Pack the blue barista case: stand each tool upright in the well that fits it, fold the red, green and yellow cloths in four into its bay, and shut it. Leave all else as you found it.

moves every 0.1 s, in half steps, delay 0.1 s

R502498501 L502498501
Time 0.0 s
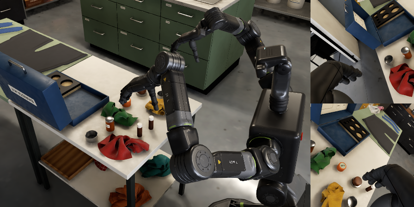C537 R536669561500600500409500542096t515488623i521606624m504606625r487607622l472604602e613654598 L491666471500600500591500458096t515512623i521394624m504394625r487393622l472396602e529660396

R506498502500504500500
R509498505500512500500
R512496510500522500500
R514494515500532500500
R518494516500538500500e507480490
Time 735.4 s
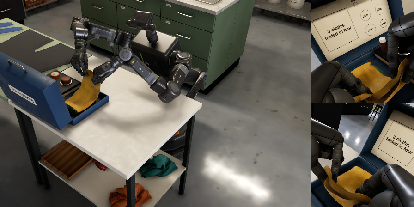C537 R411726610526594476473483405000t516538626i525553626m505549627r490543556l478542551e384704719 L427728597464592517574517565000t514461625i527452625m505449625r490457556l478458551e524736589

Rt500520492i497490496m501490494r500501499
R501492498t500515495i497492497m501492496 L499494496
R496488491t500517494i497491497m500491495 L496490491i496514494
R492484483t499520493m498490495 L494484486
R488480478502500501500t500522492i497489496m498489494 L491480481502500499500
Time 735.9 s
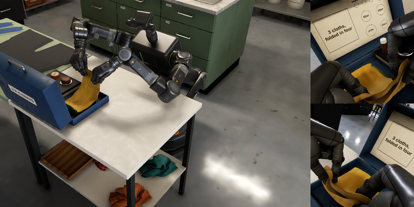C537 R410725609526594476473483405000t517538626i524553626m508550627r490544555l478542550e384704718 L426727595464592517574517565000t512461625i520449626m504449625r490457556l478458551e524736589

R486478477t500524491i497488495m497488493 L490480478
R486478477502500501500t500522492i497489496m497489494 L490482478
R484484475t500524491i497489495m498488493 L488486478500500500500
R483488472502500499500t501526490i496487495m500487493 L486490477501500498500
R481492474t500527489 L486494477
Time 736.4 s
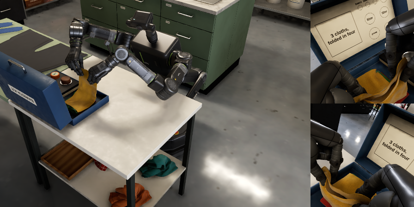C537 R406720602526594478473485405000t518538626i525553626m508550627r490544555l478542550e386703712 L423723590465592519574515565000t512461625i518448626m504449625r490457556l478458551e521732590

R481494474t499521492i497490496m497489494 L486496477501500498500
R483500474502500501500t499515495i498493497m498492496 L486500477502500499500
R484510477504502501500t499517494i497492497m499491495 L487508480502500499500
R484518477506502502500t500519493i497490496m500490494 L487516480503498497500
R483522479506502502500t499515495i498492497m500492496e511504468 L487520480503498497500
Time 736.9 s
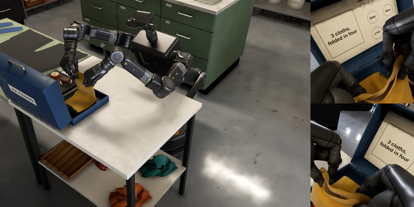C537 R401722595526594480473488405000t517538626i524554626m505550627r490544555l478542550e389704704 L419725584467592521575512565000t512461625i518448626m504449625r490457556l478458551e517731592

R485522479506502502500t500516495 L487520480505498497500
R485522479506502502500t500518494i497491497m501491495 L489520480505498497500
R485520479506502502500t500521492i497490496m500489494 L489518480505498497500
R486522477506500502500t499515495i498492497m500492496 L489520482503500497500
R485522479506500502500t499517494i498491497m500491495 L489520482503500497500
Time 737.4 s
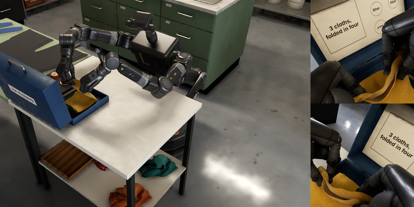C537 R397728589525596485472493404000t517539626i525554626m505550627r490544555l478542550e391705697 L415730579469592525574507567000t512461625i518448626m504449625r490457556l478458551e514732593

R487520482506502500500t500519493i497490496m500490494 L490520483503500497500
R488520484t499515495i497492497m499492496 L492518485505498497500
R490518485504502501500 L491516487505498497500
R490516485506500502500t499517494i497491497m498491495 L491516487503500497500
R490516485506500502500t499515495i498492497 L492516485503500497500
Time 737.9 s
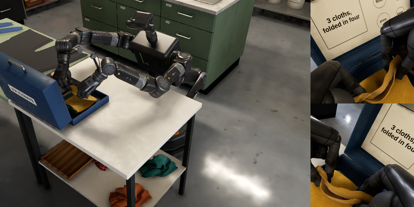C537 R393734584525596490471497404000t517539626i524553626m507550627r490544555l478542550e394708690 L412736575472592528574502568000t512461625i518448626m504449625r490457556l478458551e510732595

R490518485506502502500 L492516485503500497500
R489518486504502501500t499516494 L491514487503500497500
R489518486504502501500t499518494i497491497m497490495 L491514487503500497500
R489518486504500501500t498515495i498492498m497492496 L493514488504500499500
R493514488504500501500t499517494i498491497m498491495 L495512488502500499500
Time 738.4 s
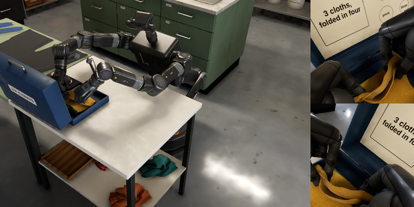C537 R390739580525597494470502405000t517539626i524553626m507550627r490544555l478542550e398711683 L409740571475592531574498567000t512461625i518448626m504449625r490457556l478458551e506731597

R496510493504500501500t499519493i498490496m499490494 L496508491502500499500
Rt500522492i497490496m499489494 L499502496
Rt500524491i496489495m498488493
Rt500525490i496487495m497487493
R501498502t499519493i497490496m497489494
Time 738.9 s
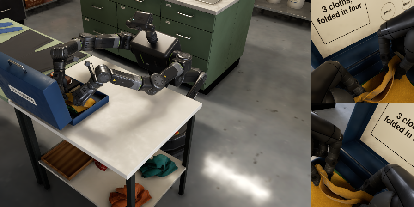C537 R389741578524597496470504405000t517539626i524553626m507550627r490544555l478542550e402712678 L408742569475591533574496567000t512461625i518448626m504449625r490457556l478458551e504731598

Rt500521492i497489496
Rt500523491i497488495m500488493
Rt501525490i497487495m501487493
Rt501526489m501487492
hold
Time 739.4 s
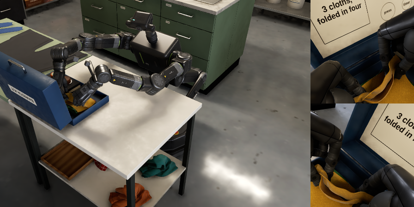C537 R389741578524597496470504405000t518540625i526553626m506550627r490544555l478542550e402712678 L408742569475591532574496567000t512461625i518448626m504449625r490457556l478458551e504731598

Rt499522492i495489496m498488494
Rt498516494i496492497m498491495
Rt498514495i497493497m497492496
Rt498515495i498492497
Rt498516494m498491495
Rt499518493i497490496m499490494
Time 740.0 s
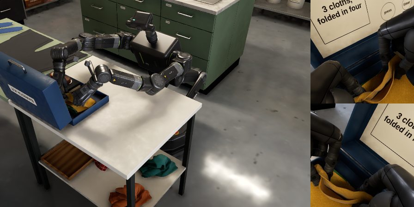C537 R389741578524597496470504405000t518539625i525553626m506550627r490544555l478542550e402712678 L408742569475591532574496567000t512461625i518448626m504449625r490457556l478458551e504731598

Rt499521492i497489496m498489494
Rt498519493i497490496m498490494
Rt499520492m499489494
Rt499522491i496489495m500489493
Rt499521492i496489496m499490494
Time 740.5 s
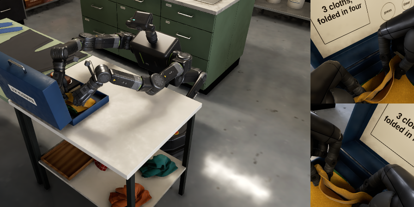C537 R389741578524597496470504405000t518540625i525553626m506549627r490544555l478542550e402712678 L408742569475591532574496567000t512461625i518448626m504449625r490457556l478458551e504731598

Rt499522491m500489493
Rt499524490i497487495m499488493
Rt499525490i497486495m499487493
hold
Rt499523491i496488495m500489494
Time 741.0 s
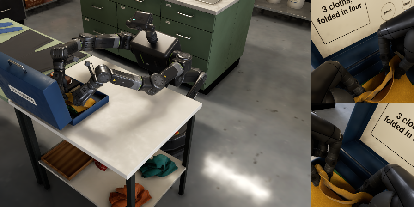C537 R389741578524597496470504405000t519540625i525553626m505549626r490544555l478542550e402712678 L408742569475591532574496567000t512461625i518448626m504449625r490457556l478458551e504731598

Rt499525489i496487494m500488492
R501498502498502501500t499524490i496488495m500489493r500499501 L504498501498500501500t505476491i501515494m501509495
R502498499493502502500t498512494i498496497m499498496r500500503l500500502 L501502496494500505500t504487495i503508497m501502498r500501502l501501502
R503498497486500504500t497496498i499507499m501511498r500496506l501497505 L502504494490500512500t503503498i504495499m501491499r500502507l501502505
R503496497479500507500t497488499i500511499m501517500r500499506l501498506e472502531 L501498496485500516500t502510499i503487500m501487500r500502506e528526483
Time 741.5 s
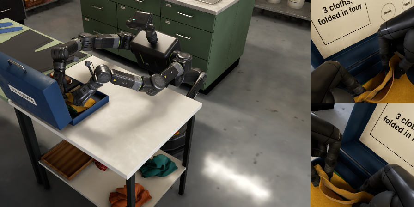C537 R389741578524597494469501405000t518541625i524554626m504549626r490543557l478542551e400712679 L408742569474592531574498567000t513461625i520448626m506448625r490457556l478459551e505732598

R502492499474500509500t496485500i500511499m502516500r500499504l500499503 L502492499482500520500t501512500i502486499m501487500l500501503
R504488501474500509500t498490501i500507500m501508501r500500502l500500502 L500486500482500520500m500493501r500500502l500500502
R501490498477500508500t499497500i500502500m501502500r500500502l500500502 L497488497484500518500t500503500i500497499r500500502
R496492493482500505500m500499500r500500502 L492488491487500515500i500500501r500500502l500500502
R493492488484498504500r500500502l500500502 L491490487490500512500i500501501r500500502
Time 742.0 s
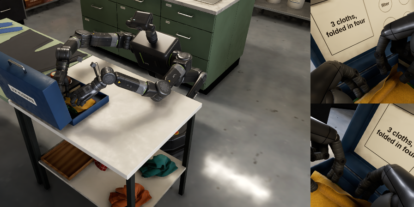C537 R389740576517595475470480407024t515527624i524566625m506566625r490541563l478540557e393712689 L407741567460590517572520566023t515472624i524434625m506434625r490459563l478460557e512738594

R493494488489498503500 L492490485493500510500i500501500l501500502
R493498490491500504500r500499501 L489494486493500508500r500500501
R493500490493502502500r500499501l501499501 L489500486r500501501
R493506490495500503500 L489504486497500503500
R493510490 L492508485
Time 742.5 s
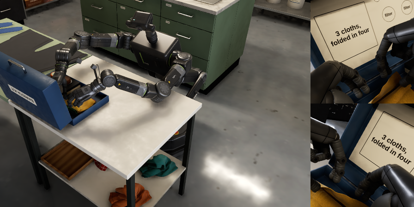C537 R386739572514593465471471409022t514528624i524566625m506565625r490540566l478540559e392715689 L403740563453587512571529564023t515472624i524435625m506434625r490459565l479461559e511740594

R495512490 L493512488
R498510491 L495512490
R499508496 L496510493
R499506498 L497508495
R498504499 L499506498
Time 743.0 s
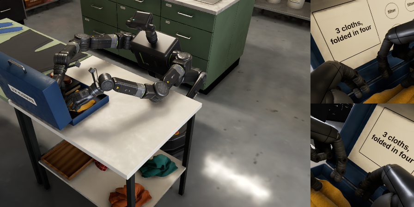C537 R385743570514592465472469409022t514528624i524566625m506565625r490540566l479539560e393717687 L401743559452587511570530564023t515472624i524435625m506434625r490460566l479461559e509740595

hold
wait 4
R503498503 L503496503
hold
R503496503
hold
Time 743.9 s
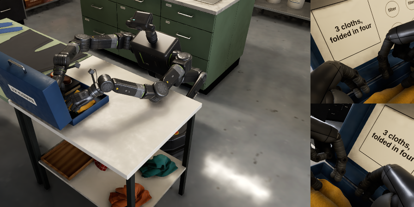C537 R384744569514592465471469409022t514528624i524566625m506565625r490540566l479539560e393718686 L401744559452587511570530564023t515472624i524435625m506434625r490460566l479461559e509740595

hold
hold
R503492505 L503492503
R505486506 L503484505
R505476506 L505476506
R506472508 L506472508
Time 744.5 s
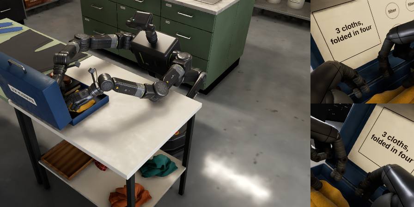C537 R384742570514592464471469409022t514528624i524566625m506565625r490540566l479539560e393717687 L401742559452587511570531564023t515472624i524435625m506434625r490460566l479461559e509740595

R510472515 L513474514498498501500
R514474523 L520476518493496502500
R517474528e492482521 L527482522491494502500
R518478530e491482524 L526482524491494502500
R516482532e490484526 L525490522493494502500
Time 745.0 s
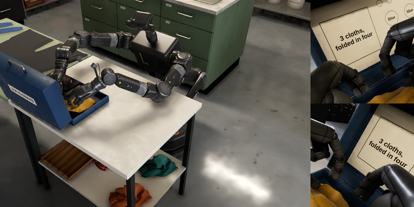C537 R387736574514592464471469409022t514528624i524566625m506565625r490540566l479539560e392713691 L405737563451587506568534565023t515472624i524435625m506434625r490460566l479461559e512740593

R516488532e488492526 L522498519493494502500e524510490
R516490530 L521504514493494502500
R516492530 L519502514493496502500
R515492527 L515504513496496501500
R512496516 L513512504498496501500
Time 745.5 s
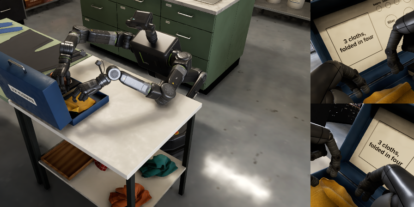C537 R390733583514592464471469409022t514528624i524566625m506565625r490540566l479539560e388710699 L408736568449586497564540565023t515472624i524435625m506434625r490460566l479461559e519742591

R511498505
R506498495 L506500493502500501500 B500500500
R507498492
L505502497
hold
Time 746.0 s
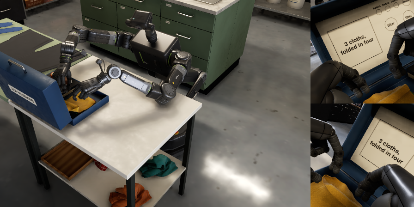C537 R391734584514592465471469409022t514528624i524566625m506565625r490540566l479539560e388710700 L409734568448585496563542565023t515472624i524435625m506434625r490460566l479461559e519742591

hold
L503500497500500500500
hold
R504494499
L502500499500500500500
Le500492500
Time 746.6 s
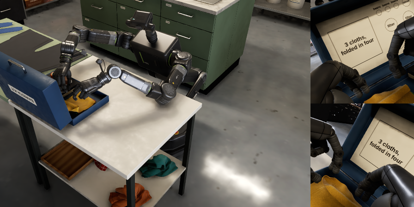C537 R391733584514592464471469409022t514528624i524566625m506565625r490540566l479539560e388710700 L409734568448585496563542565023t515472624i524435625m506434625r490460566l479461559e519742591

hold
Le507482496
hold
hold
hold
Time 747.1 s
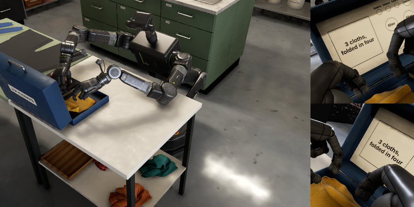C537 R391733583514592464471469409022t514528624i524566625m506565625r490540566l479539560e387710701 L409734568448585496563542565023t515472624i524435625m506434625r490460566l479461559e520739590

hold
L502498501
Le505486497
Le514466494
Le521454493
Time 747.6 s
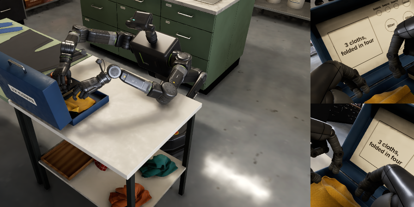C537 R390733583514592464471469409022t514528624i524566625m506565625r490540566l479539560e387710701 L409733568448585496563542565023t515472624i524435625m506434625r490460566l479461559e521738590

Le518452497
Le517452499
Le515452500
L502500501e512452503
Le511456505
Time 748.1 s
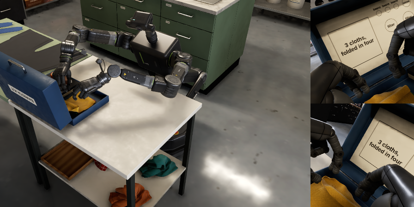C537 R391733583514592464471469409022t514528624i524566625m506565625r490540566l479539560e387710701 L409734568448585496563542565023t515472624i524435625m506434625r490460566l479461559e526725588

hold
hold
hold
hold
hold
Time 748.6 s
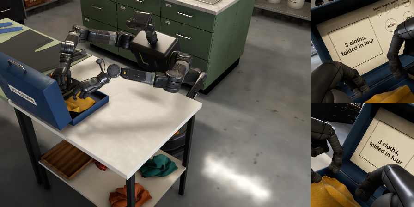C537 R390733583514592464471469409022t514528624i524566625m506565625r490540566l479539560e387710701 L409734568448585496563542565023t515472624i524435625m506434625r490460566l479461559e528719589

R498494508498496499500 L500504500501502498500t500504500i500495500m500496500
R490490514498492501500 L499510496501504496500t500505500
R482486520496488501500 L499518489502506494500
R478482525496486501500 L500522487502508492500
R475478528494484500500 L498526487505508491500
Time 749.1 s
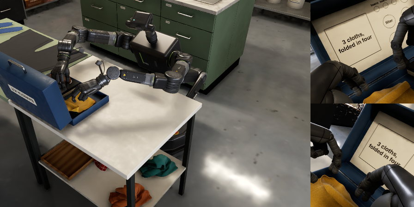C537 R388731586516592463477467408022t514528624i524566625m506565625r490540566l479539560e386711703 L408736567450587498567540563032t515477624i524430625m506430626r490460566l479461559e527720589

R477478529494482500500 L497524489505508491500
R480482525496484501500 L497522489502506494500
R483484522496486501500 L497518489
R486484519496488501500 L497514489e487506502
R486484519496490499500 L496512491500500500500
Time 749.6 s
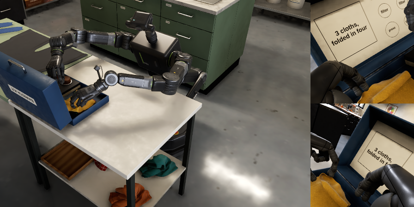C537 R382727592520590462490463408022t514528624i524566625m506565625r490540566l479539560e383716707 L407742563455589502572535560032t515477624i524430625m506430626r490460566l479461559e524723589

R487484517498490499500 L495506490
R487488517498490499500 L494502492
R487490515498490501500 L493500490
R490488514498492501500 L494498492
R492488514498492501500 L492496491
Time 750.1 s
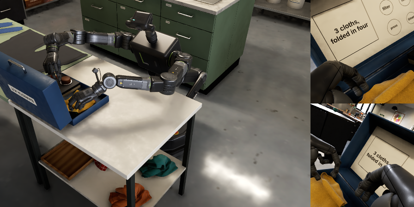C537 R378724596524589461498461408022t514528624i524566625m506565625r490540566l479539560e382718708 L405744561455589503572534560032t515477624i524430625m506430626r490460566l479461559e521724590

R492488512498492499500 L492494493
R492492512498494499500 L491496495
R495492509498494499500 L490496499
L489496503
R501494502 L490494507
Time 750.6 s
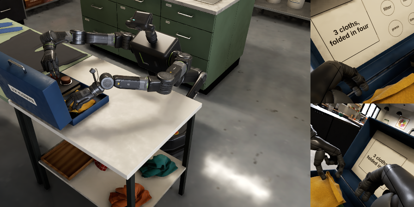C537 R376722599526588461503459409022t514528624i524566625m506565625r490540566l479539560e382719708 L402744559455589503572534560032t515477624i524430625m506430626r490460566l479461559e517724592

L489496509
L489496509
R504498501 L488498511
L488498513
L488498513
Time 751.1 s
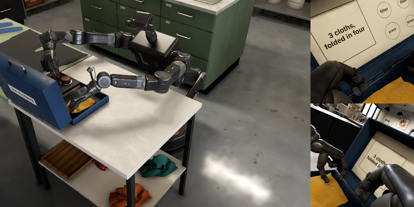C537 R376721599526588461504459409022t514528624i524566625m506565625r490540566l479539560e382719708 L398743561455589503572534560032t515477624i524430625m506430626r490460566l479461559e514724593

L490498512
L488496511
L488496511
L490498512
L496498507
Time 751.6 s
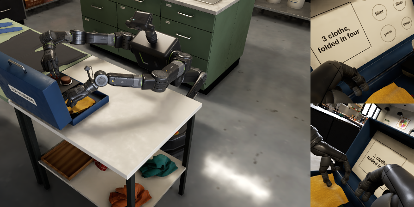C537 R376722599526588461503459409022t514528624i524566625m506565625r490540566l479539560e382719708 L395743564455589502572534560032t515477624i524430625m506430626r490460566l479461559e510723595

L499498504
hold
L503498503
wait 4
R504498499 L504498499
hold
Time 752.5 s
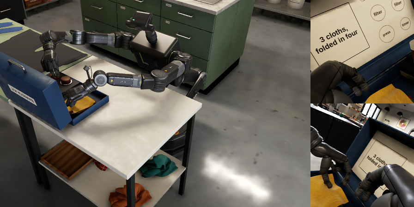C537 R376721599526588461503459409022t514528624i524566625m506565625r490540566l479539560e382719708 L394743565455589502572534560032t515477624i524430625m506430626r490460566l479461559e509723596

hold
hold
L505494506
L508490509
L513488514e505490497
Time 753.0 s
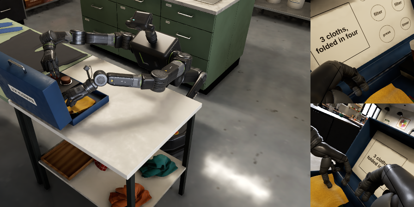C537 R376722599526588461503459409022t514528624i524566625m506565625r490540566l479539560e382719708 L394743565455589503572534560032t515477624i524430625m506430626r490460566l479461559e510723596

L517488520e514488494
Re502494494 L522490525
R502498501 L526494526
L525496528
L523498528
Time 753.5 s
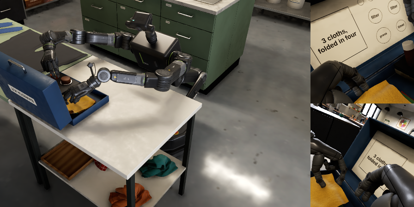C537 R376722599526588461503459409022t514528624i524566625m506565625r490540566l479539560e382718708 L398741570455589502572535561032t515477624i524430625m506430626r490460566l479461559e515721593

L522502525
L520504525
L518508518
L514510515
L510512509
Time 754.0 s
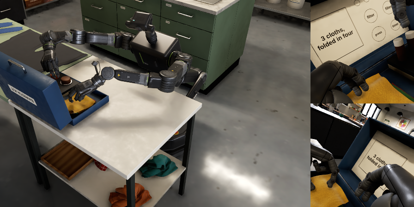C537 R376722599526588461503459409022t514528624i524566625m506565625r490540566l479539560e382718708 L403743576455589502572535560032t515477624i524430625m506430626r490460566l479461559e521721591

L508510509
L507506510
L509500511
L509498511
L509496511e504494501
